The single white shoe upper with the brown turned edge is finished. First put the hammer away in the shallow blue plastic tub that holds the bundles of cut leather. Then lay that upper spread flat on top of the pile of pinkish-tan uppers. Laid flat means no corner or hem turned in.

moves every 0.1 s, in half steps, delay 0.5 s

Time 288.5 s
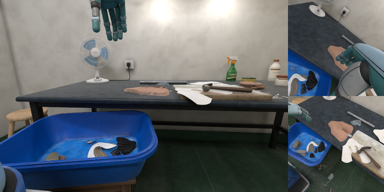C513 R467476367500600500509500600114t518487647i525624648m505625649r485625645l467623622e411394247

hold
R512504506t500503501i500496501m500496500r500496500l500497501
R529508515500502500500t500507501i500493501m500493500r500493500l500495503
R557518526499504498500t500510501i500491500m500490500r500490500l500493504
R583526538500506496500t500511500i500491500m500490500r500490500
R599534546500506496500t500510500i500490500m500489500r500490500l501494503
R609536552500506496500t500510500i500490500m500489500r500490500l500494502
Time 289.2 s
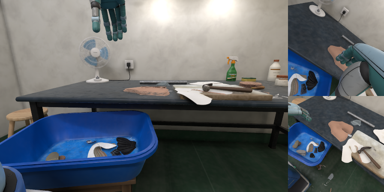C513 R467476367500600500509500600114t518487647i525624648m505625649r485625645l467623622e411394247

R612536553500506496500t500510500i500489500m500489500r500489500l500493503
R613538555500506496500t500511500i500490500m500489500r500489500l500491502
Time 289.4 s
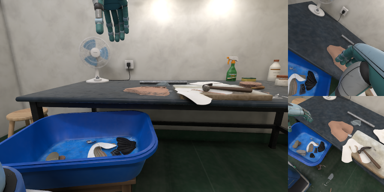C513 R470477369500600500510500600108t518493648i525618650m505619649r485620645l466619624e412394249

R614536552500508496500t500510500i500489500m500489500r500489500l500490501
R612538553500508496500t500509500i500496500m500495500r500495500l500490500
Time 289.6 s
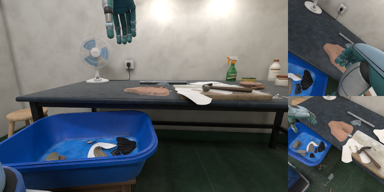C513 R477479372501600500512500599095t518500648i525612649m505613649r485613645l467614627e415392255

R614536554500508496500t500502500i500495500m500495500r500495500l500496500
R613536555500506496500t500502500l500496500
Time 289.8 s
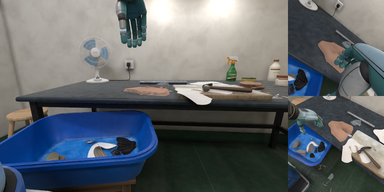C513 R487483377502600499513500599081t518506648i525605649m505605649r485606645l467610628e420391264

R613536555500506496500m500499500
R613538555501508493500t501512498i500494499m500497499
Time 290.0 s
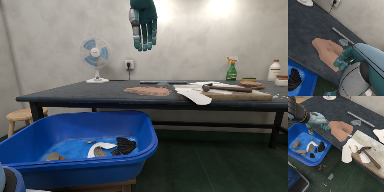C513 R497486382503600499515500599068t518513648i525598649m505598649r485599645l467604630e427391272

R614536554501508493500t500502500i500500499m500499500
R613536555500508496500i500501500m500500501
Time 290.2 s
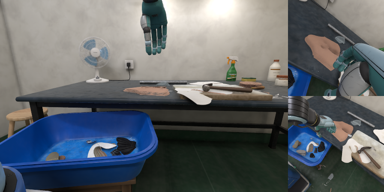C513 R507489386504600499518501598059t518518648i525594649m505594649r485595645l467597630e434391280

R613536555500506496500m500501501
R613536555500506496500m500501500
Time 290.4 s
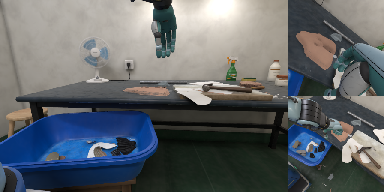C513 R518492391504600498519501598056t518518648i525592649m505592649r485593645l467596630e442392288

R613536555499506494500t500499500
R613536555499508494500
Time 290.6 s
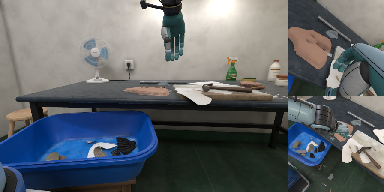C513 R528496396506600498522501598048t518524647i525589649m505591649r485592645l467595630e449394295

R613536555502508495500
R614536554502508495500
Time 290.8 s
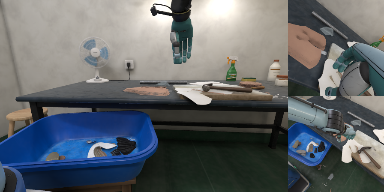C513 R538499401507600498524501597052t518521648i525591649m505591650r485592645l467595630e457397301

R612536553500506496500
R609534552499506494500
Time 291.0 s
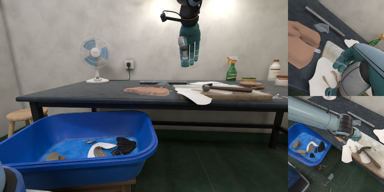C513 R548502406507600497526501597053t518520648i525591649m505592649r485592645l467595630e465401308

R595530546500506496500
R576522539500506496500
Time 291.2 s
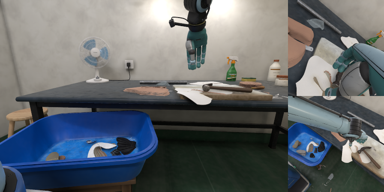C513 R558506410509600496528501596054t518520648i525591649m505592649r485592645l467595630e472406314

R550514525
R524506513
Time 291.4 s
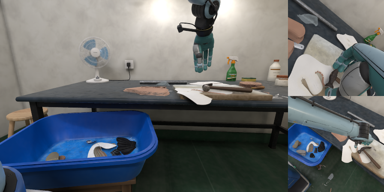C513 R569509415510599496530501595054t518520648i525591649m505592649r485592645l467595630e480411319

hold
hold
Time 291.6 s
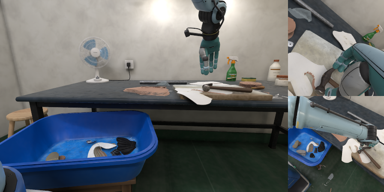C513 R578512420511599495532501595054t518520648i525591649m505592649r485592645l467595630e487417324

hold
R504518494498500492500t500502500i500498500m500498500r500498500l500498500
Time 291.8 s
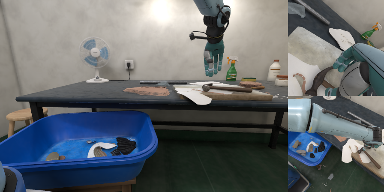C513 R585514423511599495533501594054t518520648i525591649m505592649r485592645l467595630e492422328

R508536485496498487500t500506500i500494500m500494500r500494500l500494500
R513556481494498483500t500509500i500491500m500491500r500491500l500491500
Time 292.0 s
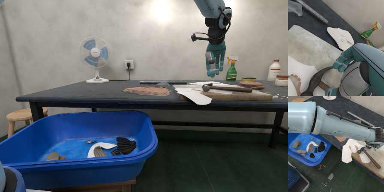C513 R587515424512599495534501594054t518520648i525591649m505592649r485592645l467595630e494425330

R513560481496498482500t500511500i500490500m500489500r500490500l500490500
R508562485495500485500t500503500i500498500m500499500r500495500l500495500
R503556492t501516496i500491498m500495498r500495500l500495500
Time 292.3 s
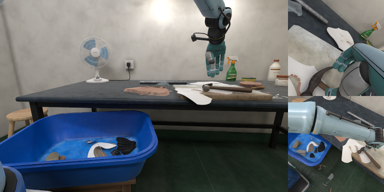C513 R587515424512599495534500594054t518520648i525591649m505592649r485592645l467595630e494425330

R501546497497500495500t500501500i500497500m500497500r500498500l500498500
R500538500498500496500t500501500i500497500r500497500l500497500
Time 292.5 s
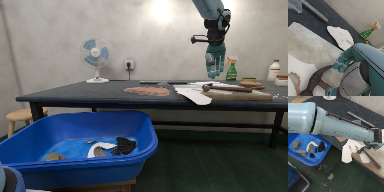C513 R588518423515599494533500594050t518522648i525589649m505590649r485590645l467592630e494425330

R500522500t500501500i500499500m500500501
Rt502520494i500490497m500496498
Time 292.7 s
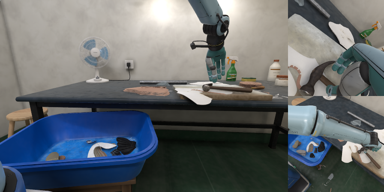C513 R589523421521598493533500594036t518529648i525582649m505583649r485583645l467586630e494426330

Rt503529490i500486496m500493497
Rt502520493i500489497m500495498r500496500l501496500
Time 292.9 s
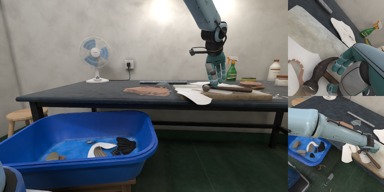C513 R590528420524597492533500594031t518533648i525580649m505582649r485581645l467583630e494427330

Rt501508498i500494499m500497500r500495500l501495500
hold
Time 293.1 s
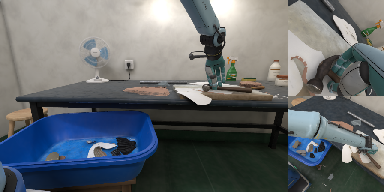C513 R590532420525596491533500594026t518534648i525577649m505579649r485579645l467581630e495428331

Rt502520492i499487496m500493498r500495498l500498500
Rt504532485i499481493m500490496r500493498l500499500
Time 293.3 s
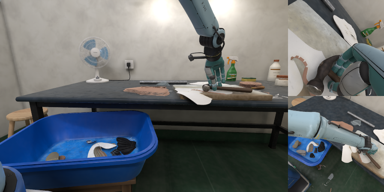C513 R590532420526596491533500594019t519539646i525575648m505578649r485578645l467580630e495428331

Rt504532484
Rt504532484i499480493m501490496l500498500
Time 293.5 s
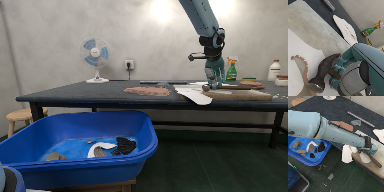C513 R590532420526596491533499594012t519545645i525574648m505576648r485577645l467579630e495428331

Ri499479493
Rt503532484m501490496r501495499l500498500
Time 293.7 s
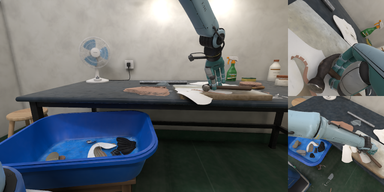C513 R590532420526596491533499594013t519544646i525574648m505576648r485575645l468576630e495428331

Ri499478492
R501506497
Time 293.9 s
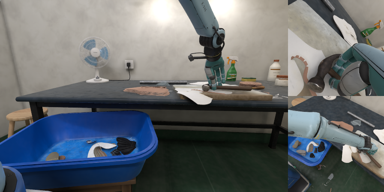C513 R590532420526596491533499594011t519545645i525574648m505575648r485573644l467575630e495428331

R501488497
R498462496
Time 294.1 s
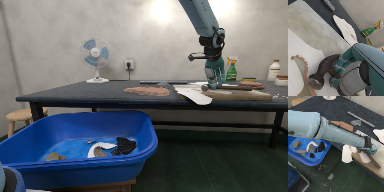C513 R590532420526596491533499594010t520546645i525574648m505575648r485572644l467574630e495428331

R487428495500500500500
R467404491501498497500
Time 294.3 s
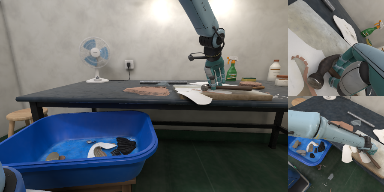C513 R590532420526596491533499594010t521546645i524574648m505575648r485571644l467573630e495428331

R433414481502496499500t501532484i501475491r500497499
R402442471500494500500
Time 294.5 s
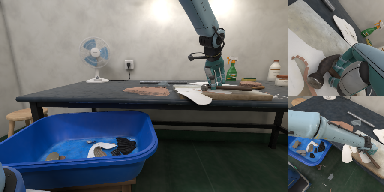C513 R590532420526596491533500595010t521546645i524574648m505574648r485571644l467573630e495428331

R382470466500494500500
R374486465499494498500
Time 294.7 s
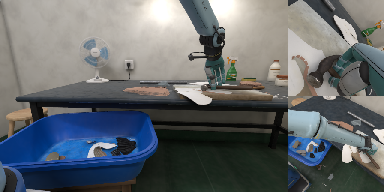C513 R590531419526596491533501594010t522546645i523575649m505574648r485570644l467572630e494427331

R373496461500494500500
R372496464498494501500
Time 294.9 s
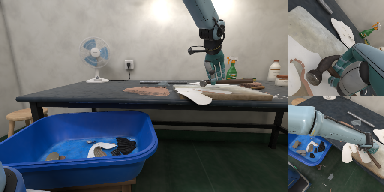C513 R588523419526596491532500595010t522547645i523575649m505574648r485569644l467572630e491423329

R371498462498494501500
R372500464498492501500
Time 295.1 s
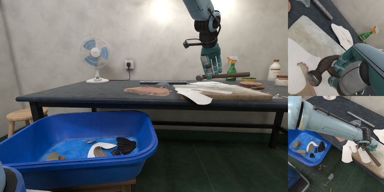C513 R580517417527596492531499595010t522546645i526575649m505574648r485570644l467572630e485417325

R373500461500492500500
R374504463500490500500
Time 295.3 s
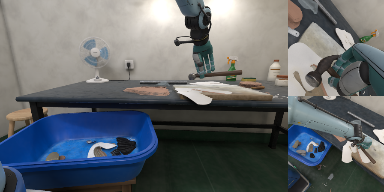C513 R569516413528596492529499596010t523546645i527574649m505574648r485570644l467572630e477412320

R372506464499490503500t499532484i497476490m500491497
R374510463499488503500
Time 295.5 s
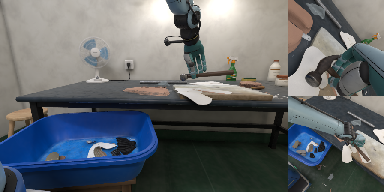C513 R557516410529595493527499596010t523546645i527574649m505574648r485570644l467572630e470407316

R374510463498488501500
R373512461500486500500
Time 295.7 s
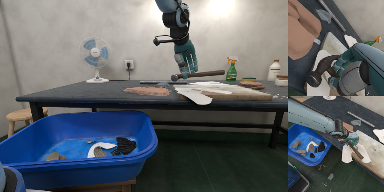C513 R546516407529595493525500597010t523546645i527574649m505574648r485570644l467572630e463404312

R374516463500486500500
R374518463501484502500
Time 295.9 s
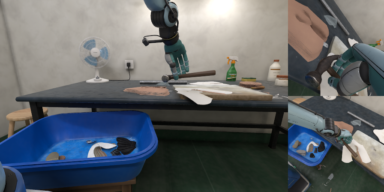C513 R534516403530595494522499597010t523546645i527574649m505574648r485570644l467572630e456401307

R374522465499484503500
R374522465499482503500
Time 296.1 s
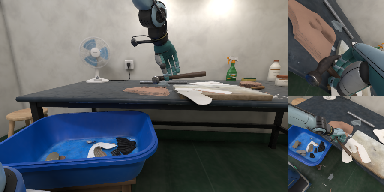C513 R523518400530595494519500598010t522546645i524575649m505573648r485569644l467572630e450399302

R374526465498482501500
R374526463500480500500
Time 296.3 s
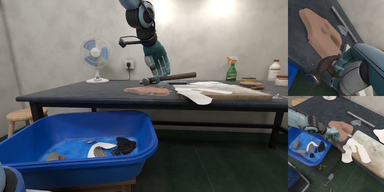C513 R512519397532595495515500599010t522546645i524575649m505573648r485569644l467572630e444397297

R374528465500480500500
R374530465501480502500
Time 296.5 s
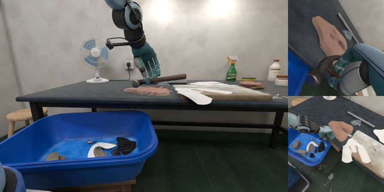C513 R501521393532595497510500599010t522546645i524575649m505573648r485569644l467572630e439397292

R375538466499480503500e485516459
R378544467499480503500e490522465
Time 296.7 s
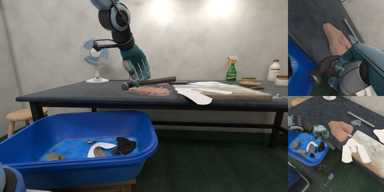C513 R490523390532595499505500600010t522546645i524575649m505573648r485569644l467572630e435397287

R385558468501480502500e493532477
R397572470501480502500t498532484i500475490e498540492
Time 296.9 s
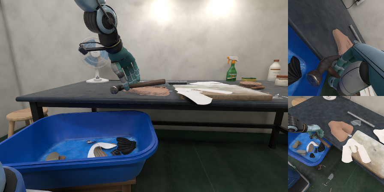C513 R479526387533594500499500600010t522546645i524575649m505573648r485569644l467572630e433396283

R410586474501482502500e500554504
R424596481499484503500e501564520
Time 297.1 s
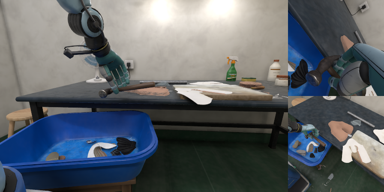C513 R468529383534594503492500600010t522546645i524575649m505573648r485569644l467572630e431396279

R440606486499488503500
R455614488501490502500
